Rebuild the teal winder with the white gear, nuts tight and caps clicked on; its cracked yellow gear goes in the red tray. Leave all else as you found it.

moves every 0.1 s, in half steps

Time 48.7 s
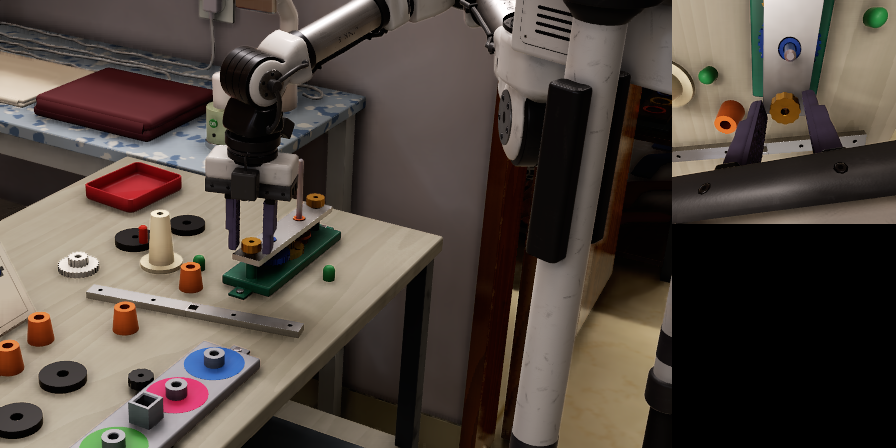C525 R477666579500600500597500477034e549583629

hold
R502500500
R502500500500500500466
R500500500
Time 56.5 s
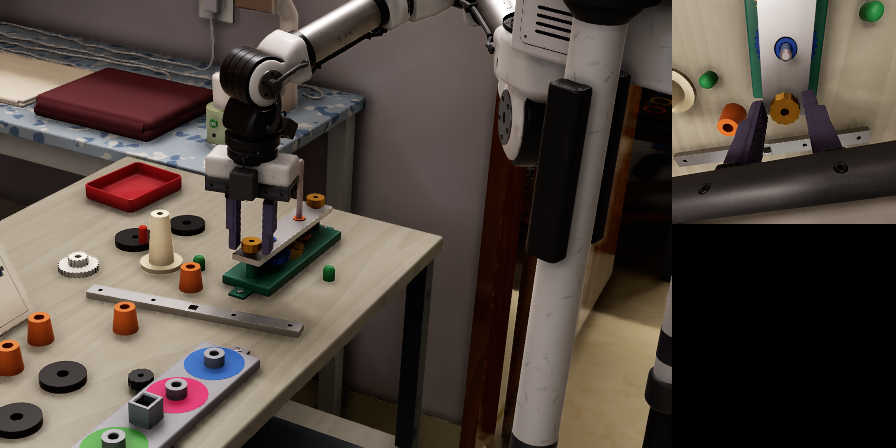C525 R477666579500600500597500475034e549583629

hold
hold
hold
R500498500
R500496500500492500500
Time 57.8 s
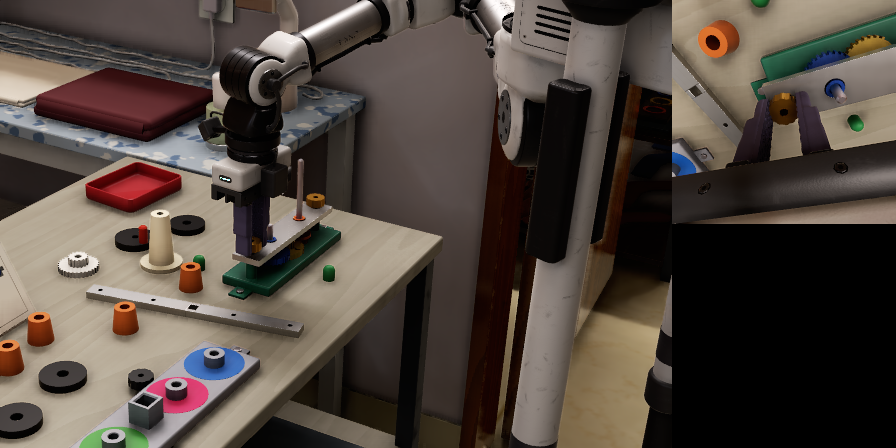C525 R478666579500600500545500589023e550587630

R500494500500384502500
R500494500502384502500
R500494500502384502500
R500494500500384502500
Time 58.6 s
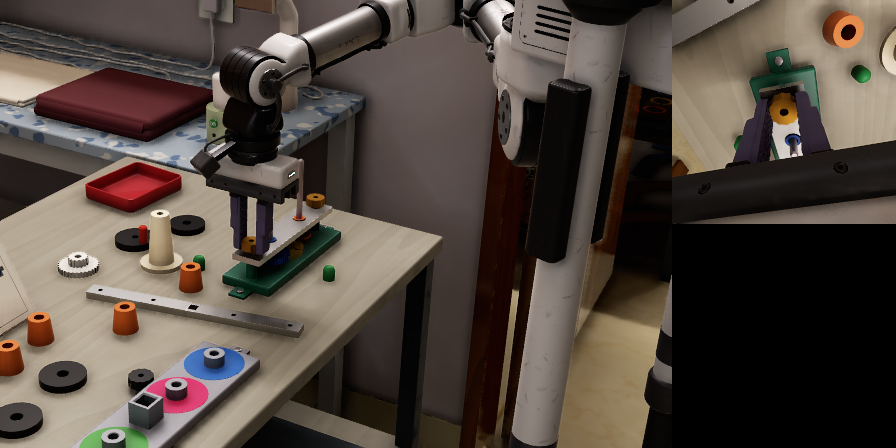C525 R478666579500600500407500536023e550591630

R498494502502384502500
R498496502502384502500
R498496502502384502500
R498496502502384502500
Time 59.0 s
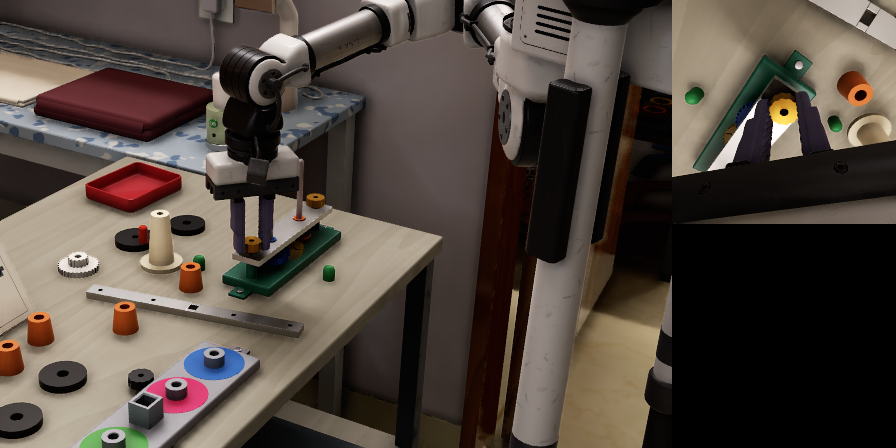C525 R478666579501600500411500455023e551592631

R498496502502384502500
R498496502500384502500e504508502
R498496502500384502500
R498496502502384502500
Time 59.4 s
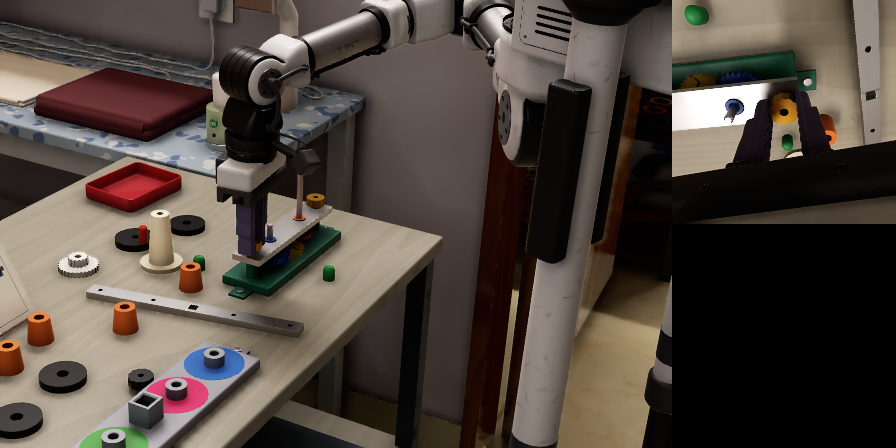C525 R478666579501600499463500407023e551594631

R498496500500384502500
R498496500500392502500
R498496500500430502500
R498496500500472502500
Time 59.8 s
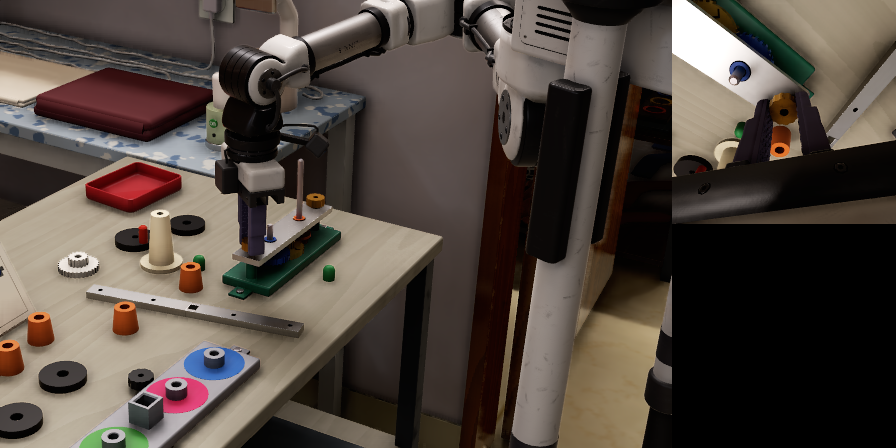C525 R478666579501600500542499409023e551594631

hold
hold
R498496500500500502511
hold
hold
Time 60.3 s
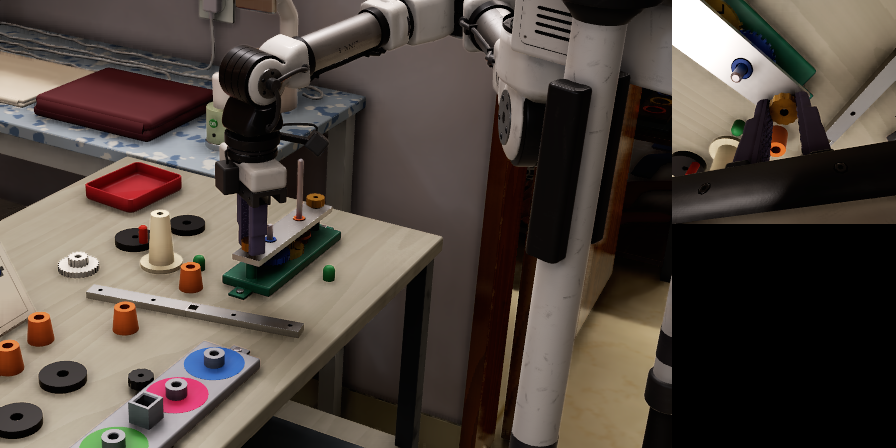C525 R478666579501600500545500411027e550594631

hold
hold
R500504500
R500506500500508500500
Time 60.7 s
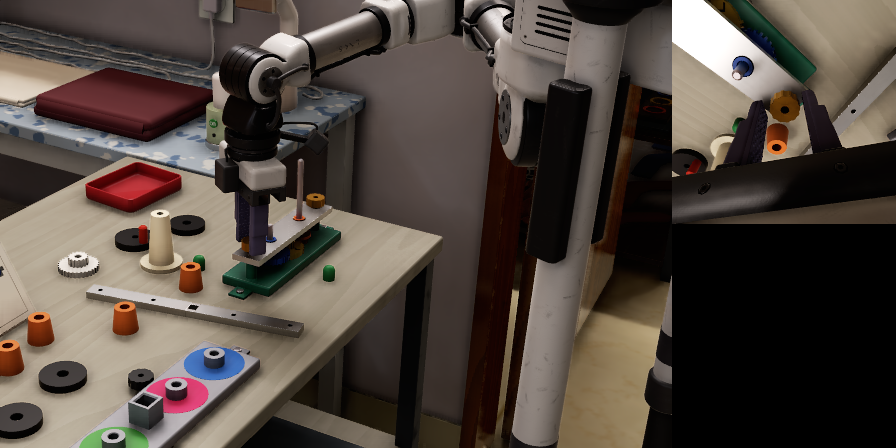C525 R478665579500600500545500411034e551594631

R500504500500548500500
R500502500500590500500e502502502
R500500500498610500500
R500500500498614500500
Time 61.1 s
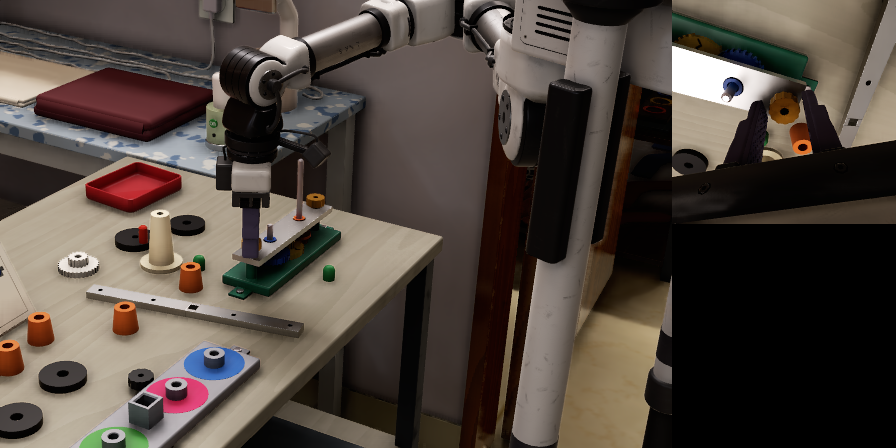C525 R478666579500600500494500400034e551595631

R500500500500616500500
R502500500500616500500
R502500500498616500500
R500500500498616500500
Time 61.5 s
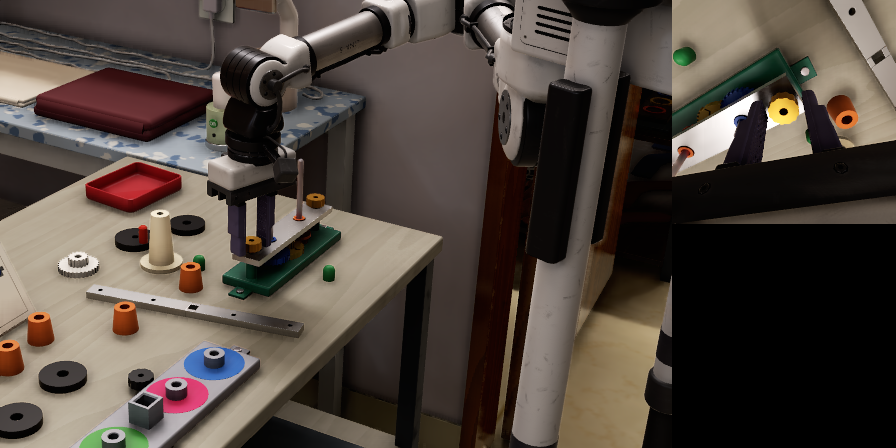C525 R478666579500600500429500430034e551593631

R500500500498616500500
R500500500498616500500
R500500500500616500500e498502500
R500500500500616498500
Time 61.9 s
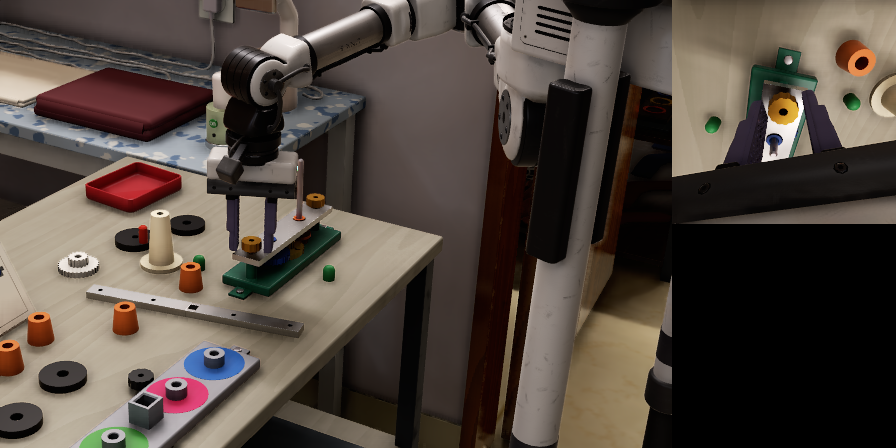C525 R478666579500600500401500516034e551592631

R500500498498616500500
R500500500498616500500
R500500500500616500500
R500500500500616500500
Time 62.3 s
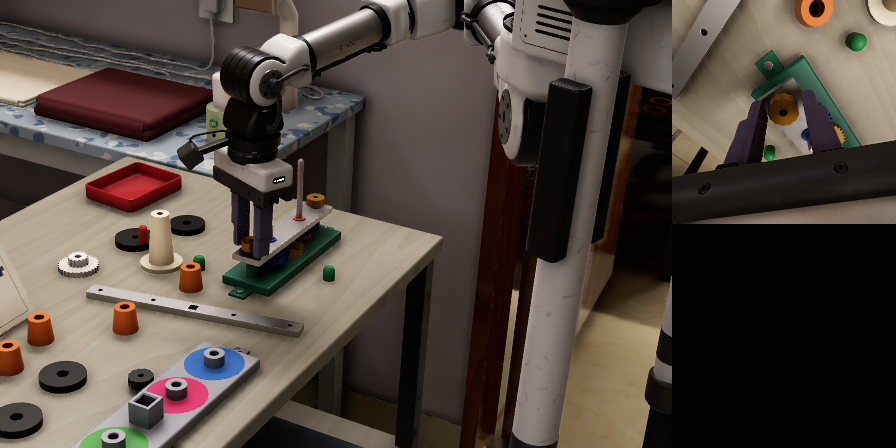C525 R478666579500600500446500584034e550591631

R500500500500616500500
R500500500498616500500
R500500500498616500500
R500500500500616500500
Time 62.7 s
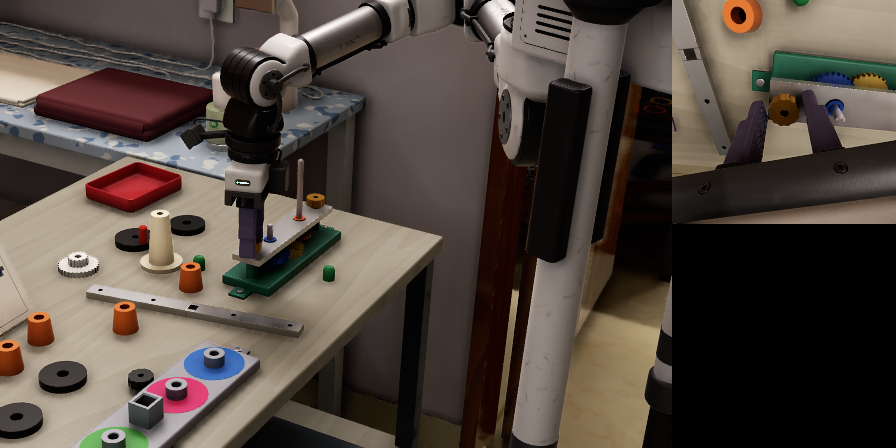C525 R478666579500600500526500597034e550590630

R500500500500616498500
R500500500498616500500
R500500500498616500500
R500500500500616500500
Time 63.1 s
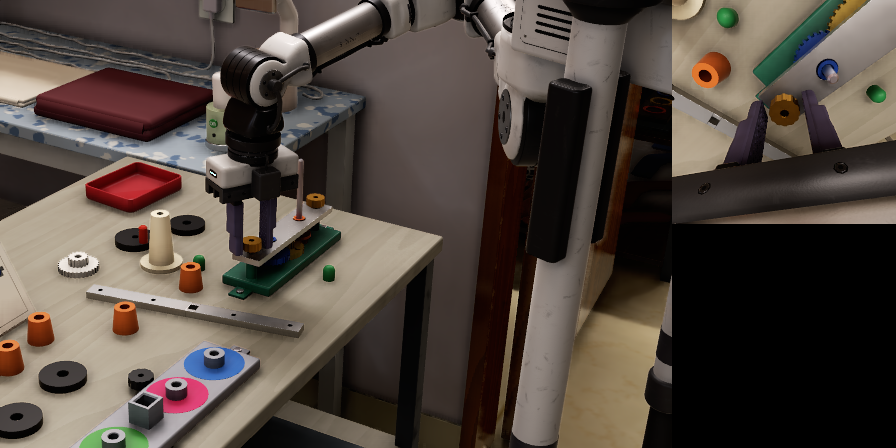C525 R478666579500600500584501555034e550587630

R500500500500616498500
R500500500500608500500
R500500500500570500500
hold
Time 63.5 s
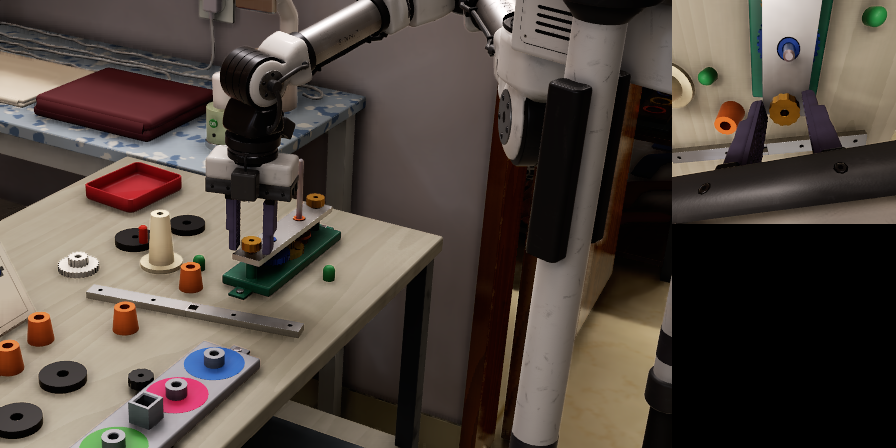C525 R478666579500600500597500477034e549585629

hold
R500500500500500500466
hold
hold
